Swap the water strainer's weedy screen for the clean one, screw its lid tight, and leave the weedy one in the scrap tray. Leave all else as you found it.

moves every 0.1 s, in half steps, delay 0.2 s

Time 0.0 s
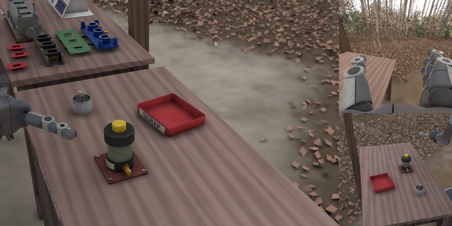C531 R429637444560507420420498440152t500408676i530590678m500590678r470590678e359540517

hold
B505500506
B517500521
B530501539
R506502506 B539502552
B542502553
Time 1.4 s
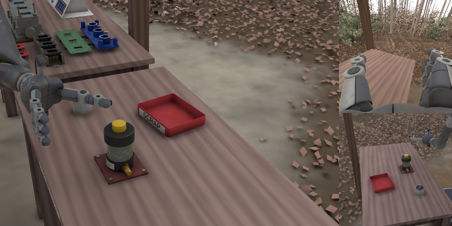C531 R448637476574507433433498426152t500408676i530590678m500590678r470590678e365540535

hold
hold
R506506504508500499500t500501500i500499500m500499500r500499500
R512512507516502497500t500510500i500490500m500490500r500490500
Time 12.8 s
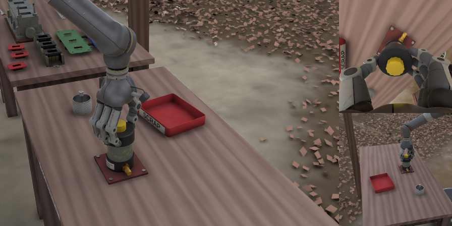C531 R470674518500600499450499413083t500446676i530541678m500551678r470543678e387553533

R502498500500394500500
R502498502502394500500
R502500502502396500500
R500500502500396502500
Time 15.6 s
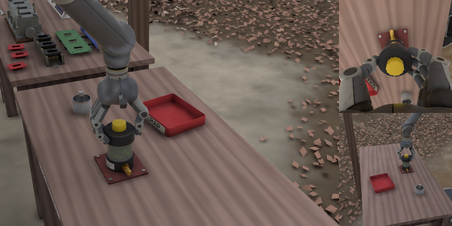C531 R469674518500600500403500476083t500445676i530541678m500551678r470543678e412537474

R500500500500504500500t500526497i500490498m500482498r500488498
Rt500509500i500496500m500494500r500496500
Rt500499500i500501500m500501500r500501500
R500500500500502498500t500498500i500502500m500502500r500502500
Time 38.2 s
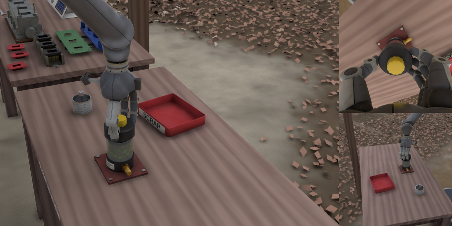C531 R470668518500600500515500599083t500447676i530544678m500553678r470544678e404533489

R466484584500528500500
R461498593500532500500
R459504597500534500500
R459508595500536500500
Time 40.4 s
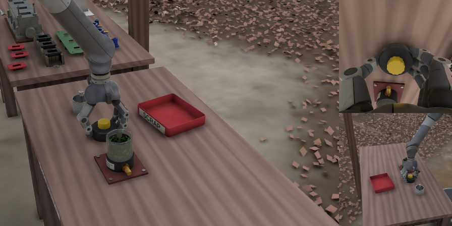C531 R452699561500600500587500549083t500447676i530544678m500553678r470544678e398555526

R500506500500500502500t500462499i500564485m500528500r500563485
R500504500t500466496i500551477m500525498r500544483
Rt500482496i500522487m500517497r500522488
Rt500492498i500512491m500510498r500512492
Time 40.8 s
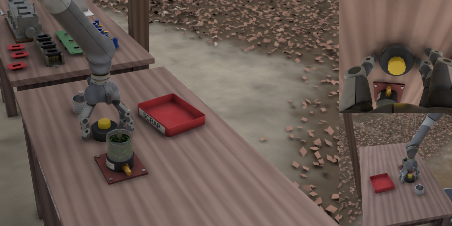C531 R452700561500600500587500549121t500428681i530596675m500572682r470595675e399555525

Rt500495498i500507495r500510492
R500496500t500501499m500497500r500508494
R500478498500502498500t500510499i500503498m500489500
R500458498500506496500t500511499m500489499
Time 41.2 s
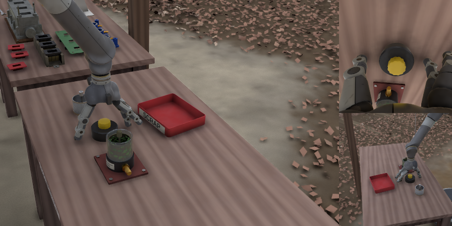C531 R452700561500600500587500549152t500409677i530622659m500590678r470620661e399555525

R500444494505514492500t500510499m500491499
R501440488507524488500t500508499m500490499
R501444486509528485500t500507500m500488500
R499452486509530483500t500507500m500488500
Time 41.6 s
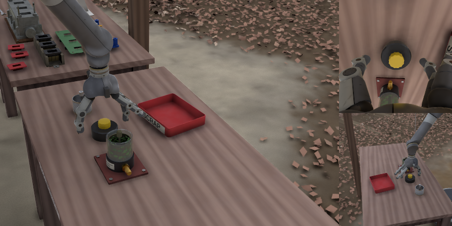C531 R452692561503600502590496544134t500420676i530624658m500577678r470625657e395548524

R501456486511532483500t500507500m500488500
R501458484511530485500t500507500m500488500
R501462480513530485500t500507500m500488500
R503468480515530485500t500508500m500488500
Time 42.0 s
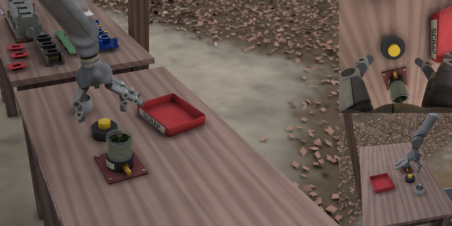C531 R452680558517598507596482521111t500428676i530623658m500563678r470625657e385537521

R506474476515530487500t500509500m500488500
R506480472515530487500t500510500m500488500
R506484468517530487500t500510500m500488500
R504486468519530489500t500510500m500488500
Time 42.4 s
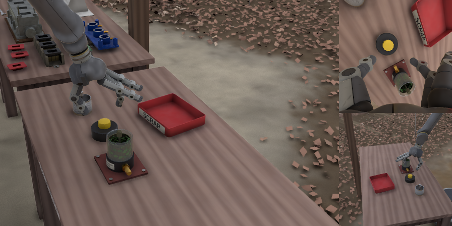C531 R453673553530595513595470496088t500437676i530623658m500548678r470625657e378529517

R506488466519530489500t500509500m500488500
R508490467519528489500t500511500m500488500
R507494464521528490500t500511500m500495500
R507496462523528490500t500512500m500495500
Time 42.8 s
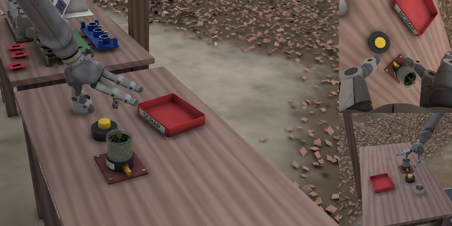C531 R455669546542589517588464469063t500447676i530623658m500534678r470625657e378525511

R509496461523528492500t500512500
R509496463525526492500t500513500
R509500463525524492500t500513499
R509502461527526492500t500507498i500500499m500489497r500498502
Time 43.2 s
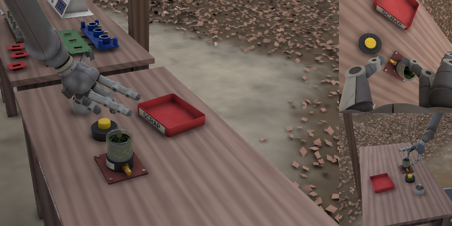C531 R457668538553582521576465445043t500460676i530623658m500526678r470625657e384522500

R509502461527524492500t500504500i500501498m500499500r500499500
R509502461527524492500t500507498i500501499m500492497r500499501
R509502461529524492500t500502500m500505501r500501499
R509504459529522494500i500503497r500504496
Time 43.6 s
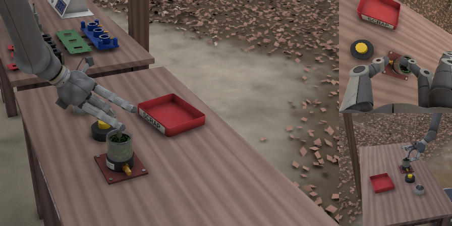C531 R459668529562574525561474425026t500471675i530620661m500520677r470624658e393523489

R511504459529522494500t500499501i500505496m500506502r500503497
R509506461529520494500
R508506469525514494500r500504497
R506504478516510495500i500504496
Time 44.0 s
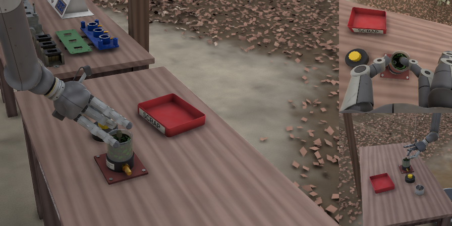C531 R462668520571565528545489411027t500473675i530620661m500524678r470622659e401527480

R503502488508506499500r500502498
hold
Ri500504496
hold
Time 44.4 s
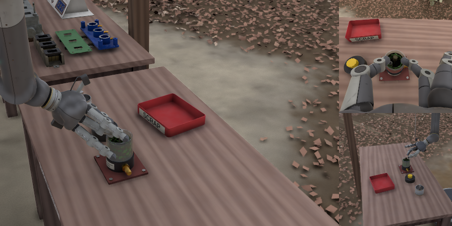C531 R463669515575559530537500407029t500473676i530622659m500525678r470625656e407531474

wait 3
R510512503
R520524507
R523530510
R521526508
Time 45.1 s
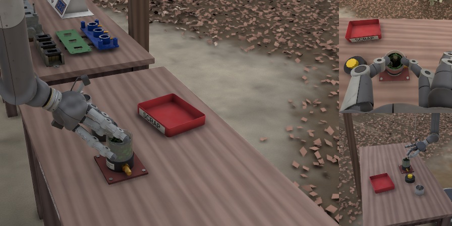C531 R464670516575559530537500407029t500473676i530622660m500525678r470625656e408532474

R512514505
hold
R500500500
hold
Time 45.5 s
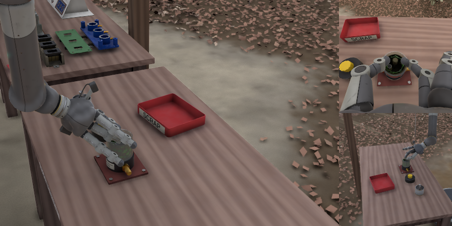C531 R468675517575559530537500407029t500473676i530622660m500525678r470625656e412538476

Rt500504500i500503497m500496500
R500502500t500512500m500488500
R500504500t500503499i500502498m500495498r500498501
Rt500502500i500503497m500498500r500499500
Rt500505500m500496500
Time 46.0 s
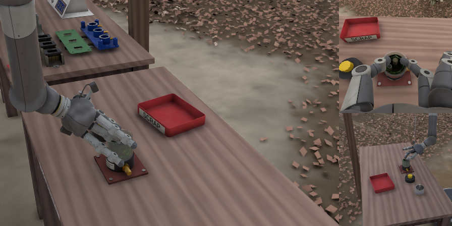C531 R468675517575559530537500407021t500477676i530621660m500521678r470625656e412538476

Rt500504500i500504496m500497501
Rt500501500m500496500r500501500
Rt500503498i500504497m500494497
Rt500509496i500500499m500486494r500496503
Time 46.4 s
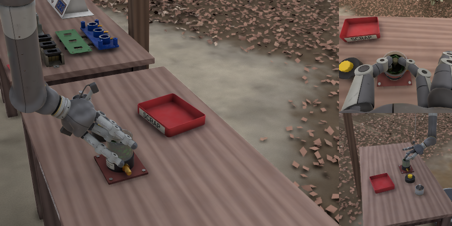C531 R468676517575559530537500407013t500481676i530620661m500516678r470624657e413538476

Rt500514494i500496503m500479490r500493506
R498496500i500492506r500493506
R498480500t500514495i500492506r500492506
R498460500i500492506r500492506
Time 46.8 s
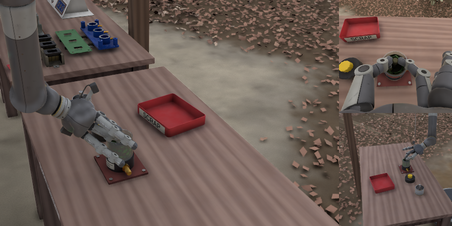C531 R468676517575559530537500407010t500481675i530619661m500515677r470621660e413538476

R500440500i500492505r500492506
R498430500i500492505r500492505
R498422500i500492505r500492505
R500424502i500492505r500492505
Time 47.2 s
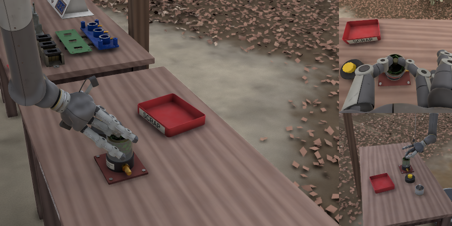C531 R468669517575559530537500407009t500482675i530610668m500515677r470612667e407532475

R507432515500498498500i500493504r500492505
R516444533500496500500r500493504
R532478558500494502500
R544502579500492500500
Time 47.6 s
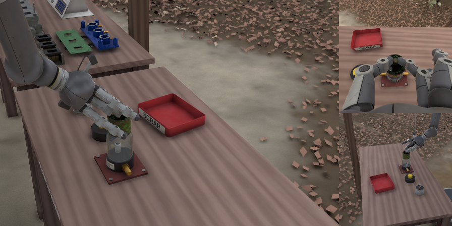C531 R469653519575559530537500407009t500482675i530600674m500515677r470602673e394520473

R548516586500492500500
R544520583500492500500
R542524581500490500500e535540545
R544528581500490500500e535544545
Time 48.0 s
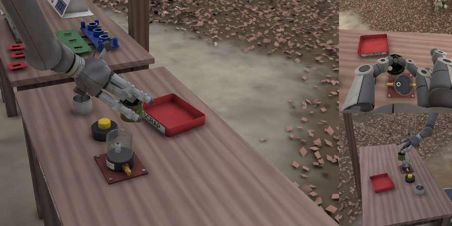C531 R478652535573559534542500409009t500482675i530598675m500515677r470598675e396523479

R544530583500492500500e537550541
R544532581500492500500e537552539
R542534579500492500500e535554541
R542536577500492498500e533558541
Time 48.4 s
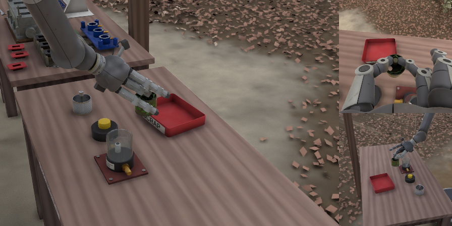C531 R488658553570559539549500413009t500482675i530598675m500515677r470598675e404532488

R542536579502490498500e531562540
R542536579502490500500e527564540
R542536577500492500500e525566540
R539534571500492500500e521564538
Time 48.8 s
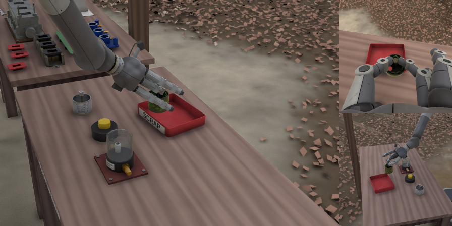C531 R497665572568559544554500416009t500482675i530598675m500515677r470598675e411545498

R530526554500494500500e516552529
R519518536
R509510517500498498500
hold
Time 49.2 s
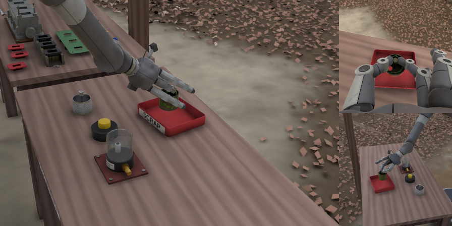C531 R506672587565560548559500419009t500482675i530598675m500515677r470598675e415558506

hold
hold
R500512500
R500528500
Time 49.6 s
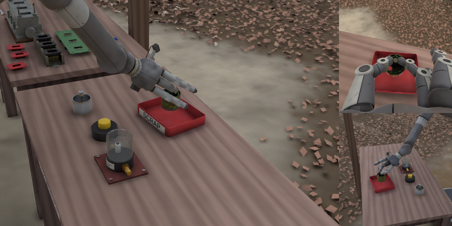C531 R507674590565559548560499420009t500482675i530598675m500515677r470598675e416561507

R500544500
R500550500
R500540500502500500500
R498524498
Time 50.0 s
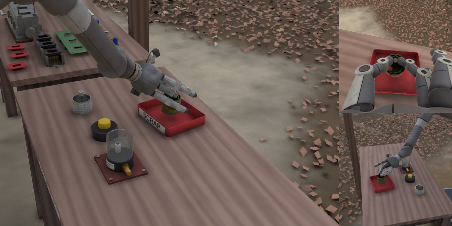C531 R507679590565559548560499420009t500482675i530598675m500515677r470598675e417565508

R498510496
hold
R500502500
hold
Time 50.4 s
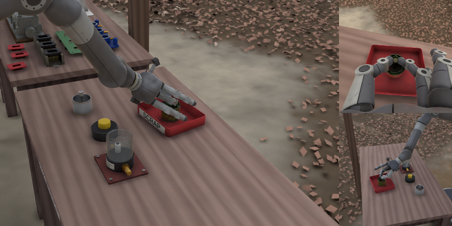C531 R507686589565559549560500420009t500482675i530598675m500515677r470598675e420570507

Rt500510496i500499500m500485494r500499500
R500500500t500503499m500495498
Rt500499500i500501500m500501500r500501500
Rt500498500i500501500m500502500r500501500
Rt500497500m500503500
R500498500t500496500m500503500
R500494498t500492500i500512492m500507500r500513492
R496476496t500494500i500519488r500519488
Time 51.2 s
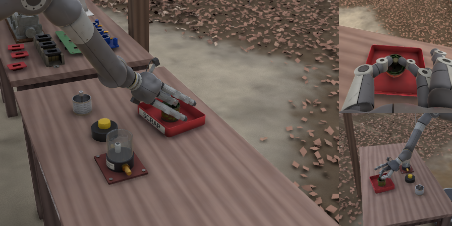C531 R507686590565559549560500420015t500480676i530599675m500518678r470598675e420570507

R486458493498500502500i500520487r500520487
R464456497490494505500i500514489r500513490
R442464504481486511500i500508493r500508493
R429476507475482514500i500505496
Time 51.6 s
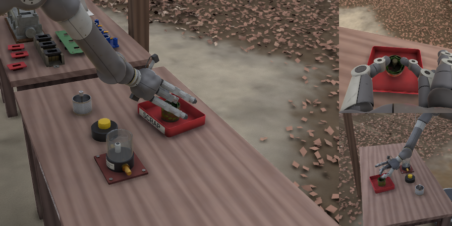C531 R506681589564559548560500420027t500473676i530616665m500524678r470616665e418565507

R425484509473480516500r500503497
R423488512473478516500r500503497
R423490512473478518500
R421492512473478518500r500503497
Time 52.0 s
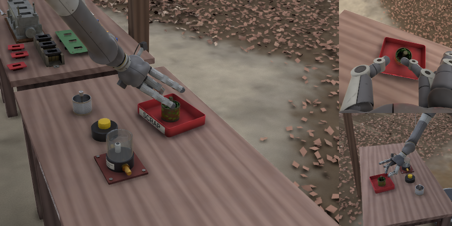C531 R491675590552572545570493429028t500473676i530623659m500524678r470619662e407552512

R417494514473476518500r500503497
R415496514473476518500
R413496516473478518500r500505496
R410500517473478518500r500506495
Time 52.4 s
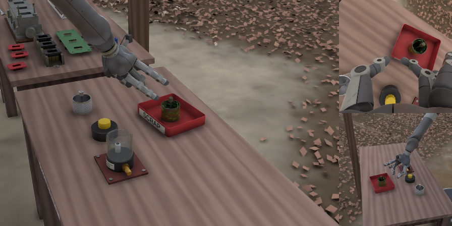C531 R473674592535586537582491444028t500473676i530625657m500524678r470616664e395545520

R408502517473476518500
R406504517471478518500r500505496
R406504517471478516500r500505496e470514532
R406506519473480516500r500505496e476518530
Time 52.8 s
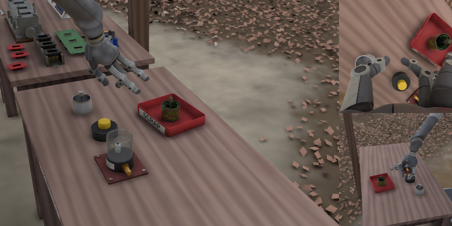C531 R453673596518596524592492461028t500473676i530625657m500525678r470618663e386543527

R416506518475482516500r500503497e478522532
R435506515481486513500e482520527
R457504509487490509500e489516517
R480502503
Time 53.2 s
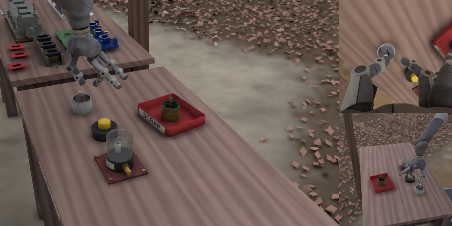C531 R433674599504600506597497476028t500473676i530625657m500525678r470623658e379546534

hold
hold
hold
hold
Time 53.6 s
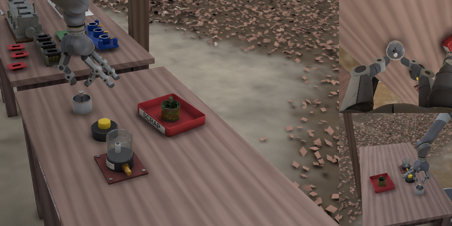C531 R427675600500600500598500480028t500473676i530625657m500525678r470624657e378548536

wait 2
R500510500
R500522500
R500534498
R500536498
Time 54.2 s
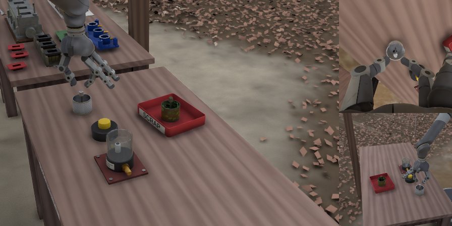C531 R427676600500600500598500480028t500473676i530625657m500525678r470624657e378549536

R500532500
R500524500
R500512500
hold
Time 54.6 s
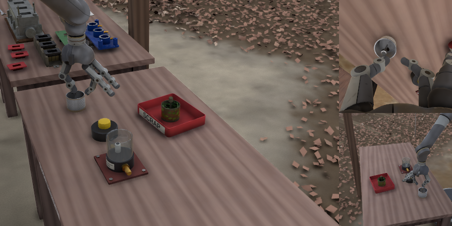C531 R427684600500600500598500480029t500473676i530625657m500525678r470624657e380553538

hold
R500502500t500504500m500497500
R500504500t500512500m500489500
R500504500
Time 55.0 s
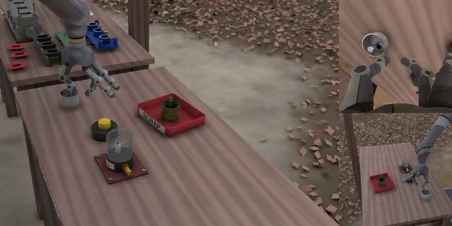C531 R427685600500600500598500480029t500473676i530625657m500524678r470624657e380554539

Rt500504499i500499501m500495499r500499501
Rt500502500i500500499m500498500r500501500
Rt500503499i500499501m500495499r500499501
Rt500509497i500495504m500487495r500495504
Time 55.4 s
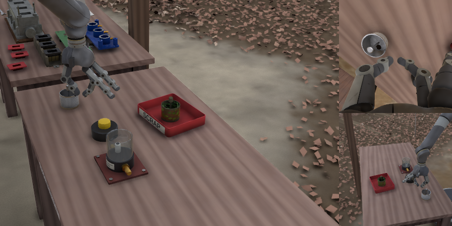C531 R427685600500600500598500480010t500482675i530624657m500515677r470624657e380554539

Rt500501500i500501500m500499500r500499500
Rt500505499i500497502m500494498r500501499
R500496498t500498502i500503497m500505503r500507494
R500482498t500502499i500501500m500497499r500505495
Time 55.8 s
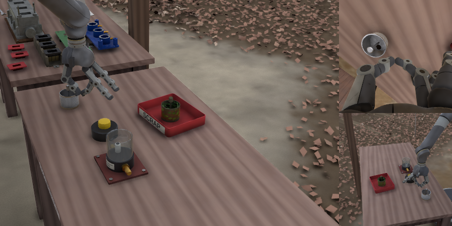C531 R427685600500600500598500480000t500486674i530622659m500509676r470618663e380554539

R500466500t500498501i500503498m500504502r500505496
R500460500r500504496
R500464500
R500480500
